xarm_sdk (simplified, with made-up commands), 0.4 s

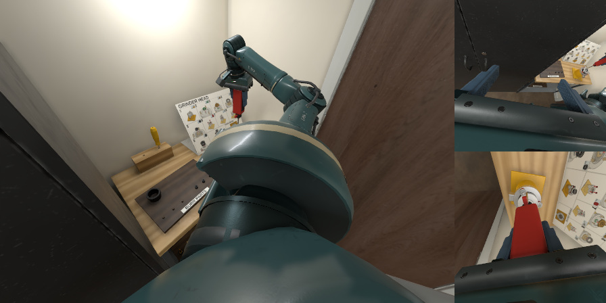R 200 -726 325, -7 -27 -96, 96 -27 0, 42. L 295 182 587, 54 -59 -60, -60 -77 21, 110. Base. Head -73 39. Camera 55 -82 577, 23 -74 -63, -95 -30 0
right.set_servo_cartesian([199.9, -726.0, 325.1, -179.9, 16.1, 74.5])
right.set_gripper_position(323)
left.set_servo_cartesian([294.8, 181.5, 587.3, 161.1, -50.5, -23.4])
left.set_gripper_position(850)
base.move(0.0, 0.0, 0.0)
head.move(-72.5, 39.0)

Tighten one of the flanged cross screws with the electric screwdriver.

right.set_servo_cartesian([182.8, -732.9, 315.5, -179.9, 16.2, 68.2])
right.set_gripper_position(246)
left.set_servo_cartesian([295.0, 182.3, 587.1, 161.0, -50.5, -23.3])
base.move(0.1, 0.0, 0.0)
